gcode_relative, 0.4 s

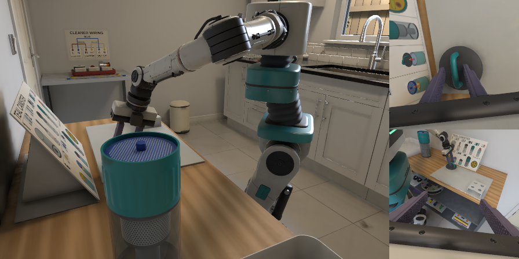R 314 -261 336, 19 85 -48, 97 -24 -4, 128. L 439 473 57, 33 8 -94, -64 -71 -29, 44. Camera -69 1130 429, 34 -87 -34, -93 -37 1

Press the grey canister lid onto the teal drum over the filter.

T2 G91 G1 X0.2 Y-0.2 Z-0.1 A0.0 B0.0 C-0.3 S8.8
